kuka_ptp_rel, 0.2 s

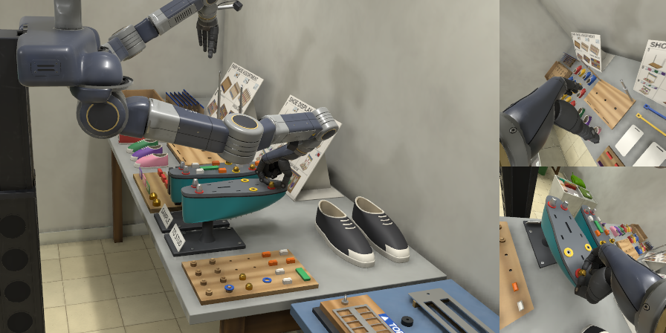R joints 5 79 -77 29 112 -98 -105, 553 -37 155, -4 4 -100, -63 77 5, 6, tips 17 32 107, 18 61 108, 7 44 74, -10 40 66, -22 39 59. L joints 56 100 -57 54 44 -104 53, 540 559 429, -1 0 -100, -34 -94 0, 96, tips 15 12 123, 21 -106 124, 4 -106 125, -13 -107 122, -28 -104 102. Torso joints 644. Base. Camera -43 -1451 753, 33 88 -33, 94 -33 6

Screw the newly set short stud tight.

R: PTP_REL {A1 2.19, A2 -0.73, A3 0.49, A4 3.48, A5 -0.22, A6 2.41, A7 4.19}
R: GRIP(0.0)
R: SET_thumb({thumb_x 0.8, thumb_y 4.4, thumb_z -2.2})
R: SET_index({index_x 1.1, index_y -3.8, index_z -2.3})
R: SET_middle({middle_x 0.0, middle_y -0.1, middle_z -2.5})
R: SET_ring({ring_x 0.0, ring_y 0.1, ring_z -2.1})
R: SET_little({little_x 0.8, little_y 0.0, little_z -1.7})
